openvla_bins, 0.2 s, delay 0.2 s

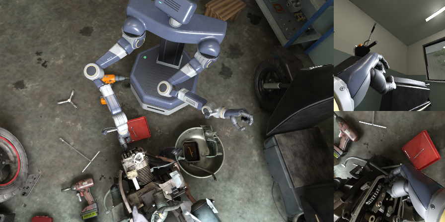R -246 241 1337, 34 93 14, -38 0 93, 2, tips 17 37 124, 24 57 125, 6 52 124, -10 43 56, -22 42 51. L 400 82 1060, 57 77 -28, -50 59 63, 12, tips 18 -28 106, 17 -66 108, 6 -43 74, -10 -40 66, -22 -39 60. Base. Camera 1641, 11 -37 -92

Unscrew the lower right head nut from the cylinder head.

129 128 129 127 125 128 12 128 121 130 129 133 129 128 131 129 128 128 128 128 128 128 128 128 128 128 128 128 34 128 128 128 128 128 128 128 128 128 128 128 128 128 128 128 128 128 128
